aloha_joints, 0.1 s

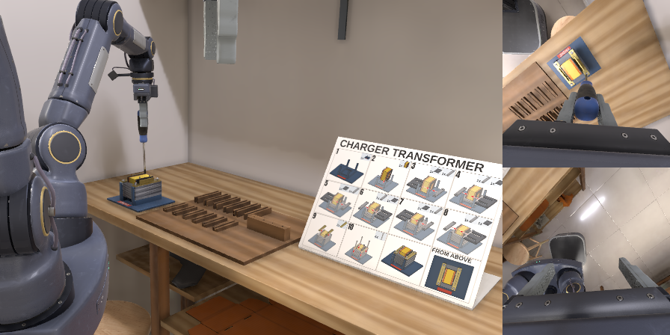R joints -92 14 -98 69 -6 111 -9, 346 -279 481, 0 0 -100, 0 -100 0, 110. L joints 34 19 -42 68 9 77 103, 250 661 244, 2 0 -100, 7 100 0, 31. Torso joints 526. Base. Camera 260 -889 493, 20 95 -25, 98 -20 3
[0.590, 0.340, -0.741, 1.193, 0.149, 1.352, 1.797, 0.29, -1.611, 0.246, -1.718, 1.202, -0.111, 1.937, -0.149, 1.00, 0.526, 0.000, 0.000, 0.000]

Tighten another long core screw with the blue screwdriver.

[0.618, 0.340, -0.703, 1.203, 0.136, 1.340, 1.612, 0.20, -1.610, 0.246, -1.718, 1.202, -0.111, 1.937, -0.149, 1.00, 0.526, 0.000, 0.000, 0.000]
